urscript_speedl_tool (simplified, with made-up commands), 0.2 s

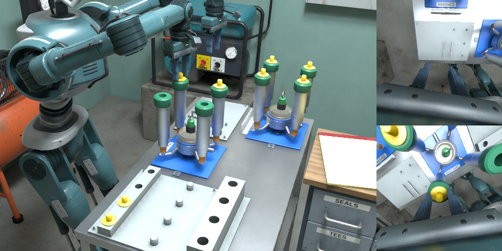R -15 528 1262, 1 100 0, -66 1 -75, 34. L 103 511 1486, 1 100 -1, -56 0 -83, 42. Base. Camera 783, 1 49 87, 100 -2 0

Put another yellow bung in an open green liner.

right: speedl(in_tool([0.003, 0.005, -0.040, 0.00, 0.00, 0.00]), a=5)
right: rq_move(176)
left: speedl(in_tool([0.000, 0.000, 0.000, 0.00, 0.00, 0.00]), a=5)
left: rq_move(157)
set_base([0.000, 0.000, 0.00])
